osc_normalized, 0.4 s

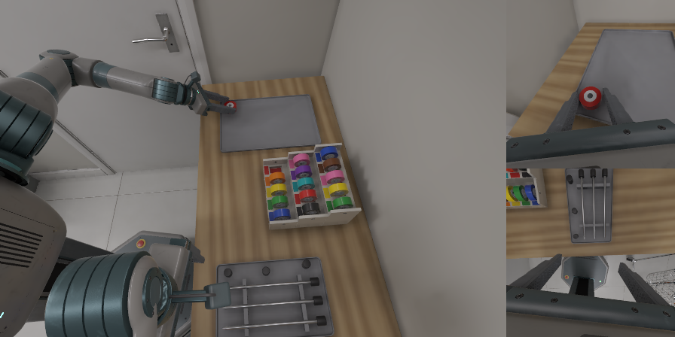R 442 -5 1061, 0 0 -100, 0 -100 0, 128. L 378 670 832, 64 42 -64, 55 -84 0, 55. Base. Camera 575 7 1556, -8 47 -88, 99 11 -3

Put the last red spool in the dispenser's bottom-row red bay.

[0.000, 0.000, 0.000, 0.000, 0.000, 0.000, -1.00, 0.001, -0.001, -0.031, 0.000, 0.000, 0.000, 0.15, 0.000, 0.000, 0.000]
